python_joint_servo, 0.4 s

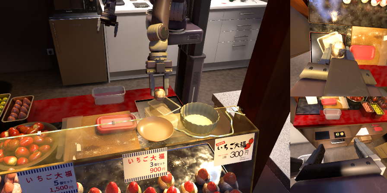R joints 3 10 47 104 89 52 4, 407 -30 221, 22 77 -59, 96 -8 26, 94. L joints 61 25 32 87 -34 16 54, 272 638 187, 6 41 -91, 99 -12 1, 41. Torso joints 792. Camera 499 1337 654, -20 -81 -55, -97 23 1
right.servo_j([0.050, 0.180, 0.828, 1.819, 1.556, 0.902, 0.069])
right.gripper.move(0.094)
left.servo_j([1.063, 0.440, 0.561, 1.511, -0.598, 0.272, 0.936])
left.gripper.move(0.041)
torso.move(0.792)

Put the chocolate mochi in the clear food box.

right.servo_j([0.049, 0.178, 0.827, 1.821, 1.554, 0.902, 0.072])
left.servo_j([0.822, 0.333, 0.692, 1.549, -0.770, 0.331, 1.353])
torso.move(0.791)
